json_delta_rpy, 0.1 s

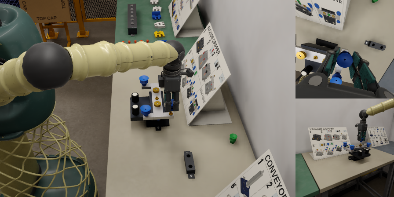R 725 -130 169, 0 0 -100, 11 -99 0, 38. Camera 728 -1095 1017, -7 76 -65, 100 7 -3

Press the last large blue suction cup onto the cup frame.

{"arm": {"position": {"x": -0.2, "y": 0.7, "z": -0.4}, "grip": 0.25}}
